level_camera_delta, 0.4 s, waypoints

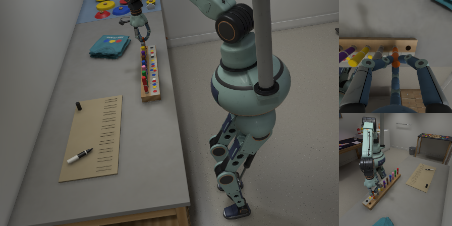R -259 814 1623, 2 100 3, 41 -3 91, 12, tips 0 -13 145, 13 8 146, -13 7 146. Base. Camera 1720, -9 64 76, 99 13 0

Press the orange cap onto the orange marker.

R500511500500500500505t500522487i468484475m532484475 B500500500
